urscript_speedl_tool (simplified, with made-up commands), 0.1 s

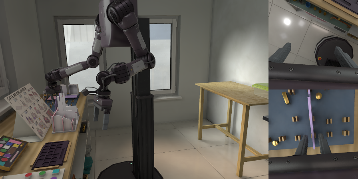R -659 422 1544, -4 97 26, 98 -1 17, 26. L -168 349 850, -15 99 -9, -50 0 87, 110. Base. Camera 1251, -1 22 97, 100 3 0

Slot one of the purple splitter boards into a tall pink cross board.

right: speedl(in_tool([-0.017, 0.000, 0.064, 0.00, 0.00, 0.00]), a=5)
right: rq_move(194)
left: speedl(in_tool([0.000, 0.000, 0.000, 0.00, 0.00, 0.00]), a=5)
left: rq_move(0)
set_base([0.000, 0.000, 0.00])
